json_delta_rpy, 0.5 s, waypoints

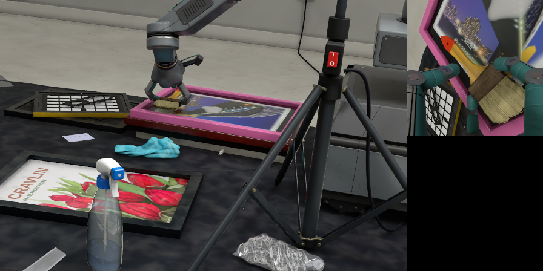R 712 -142 117, 6 -64 -77, -7 76 -64, 62, tips 0 -34 145, 38 16 146, -39 16 146. Camera 208 1653 626, 21 -93 -32, -97 -24 8

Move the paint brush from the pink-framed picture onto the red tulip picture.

{"arm": {"position": {"x": 0.0, "y": 0.0, "z": 34.0}, "rotation": {"roll": 0.3, "pitch": 0.4, "yaw": -0.4}, "grip": 0.33, "thumb": {"thumb_x": 0.0, "thumb_y": -0.3, "thumb_z": -0.3}, "index": {"index_x": -15.8, "index_y": -3.1, "index_z": -3.1}, "middle": {"middle_x": 15.2, "middle_y": -2.6, "middle_z": -3.1}}}
